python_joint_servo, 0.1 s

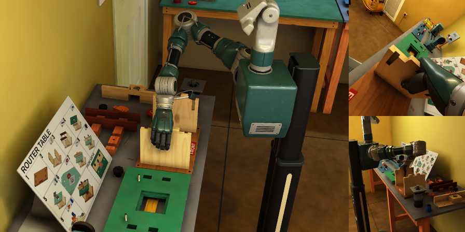R joints 104 53 -124 131 91 -30 -16, 354 -36 114, 2 2 -100, 6 100 2, 13, tips 16 33 124, 21 61 125, 4 60 124, -12 58 122, -27 59 109. Torso joints 690. Base. Camera 388 1389 1172, -4 -84 -55, -100 2 3
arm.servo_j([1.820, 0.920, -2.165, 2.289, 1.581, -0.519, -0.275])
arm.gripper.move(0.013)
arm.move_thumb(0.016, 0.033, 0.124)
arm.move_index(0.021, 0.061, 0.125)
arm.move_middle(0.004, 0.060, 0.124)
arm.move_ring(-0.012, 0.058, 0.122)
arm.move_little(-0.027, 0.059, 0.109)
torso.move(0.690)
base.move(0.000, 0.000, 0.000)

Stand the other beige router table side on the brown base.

arm.servo_j([1.821, 0.924, -2.161, 2.295, 1.580, -0.522, -0.269])
arm.move_thumb(0.016, 0.032, 0.124)
arm.move_index(0.021, 0.062, 0.125)
arm.move_middle(0.004, 0.061, 0.124)
arm.move_ring(-0.012, 0.059, 0.122)
base.move(0.000, 0.000, 0.001)
